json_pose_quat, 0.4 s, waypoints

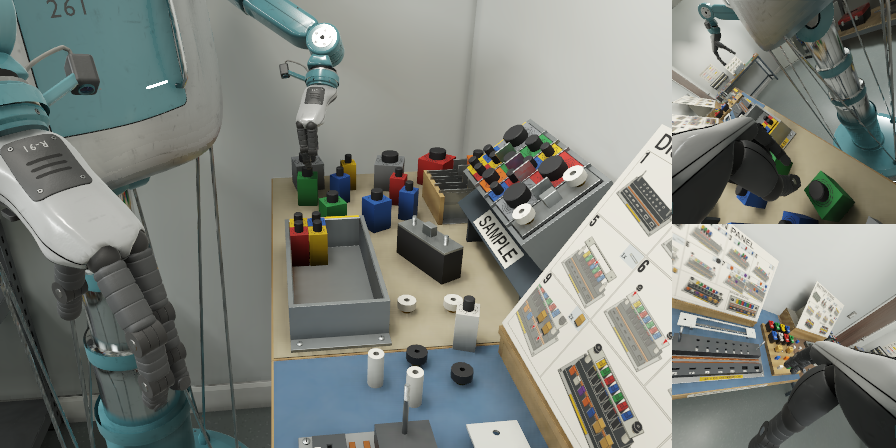R 508 -254 273, 0 0 -100, 100 0 0, 96, tips 15 -12 123, 21 106 124, 4 106 125. L 98 382 106, 0 -1 -100, -53 85 -1, 8, tips 15 -31 124, 15 -63 126, 7 -43 74. Base. Camera 814 -390 512, -57 68 -46, 77 64 -1
{"right": {"position": [0.508, -0.254, 0.273], "rotation": [0.000, -0.707, -0.707, -0.001], "gripper": 0.096, "thumb": [0.015, -0.012, 0.123], "index": [0.021, 0.106, 0.124], "middle": [0.004, 0.106, 0.125]}, "left": {"position": [0.098, 0.382, 0.106], "rotation": [0.004, 0.273, -0.962, 0.006], "gripper": 0.008, "thumb": [0.015, -0.031, 0.124], "index": [0.015, -0.063, 0.126], "middle": [0.007, -0.043, 0.074]}, "base": [0.000, 0.000, 0.000]}

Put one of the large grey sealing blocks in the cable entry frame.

{"right": {"position": [0.507, -0.253, 0.272], "rotation": [0.000, -0.707, -0.707, 0.000]}, "left": {"position": [0.016, 0.462, 0.106], "rotation": [0.002, 0.335, -0.942, 0.003], "gripper": 0.007, "index": [0.016, -0.063, 0.126]}}
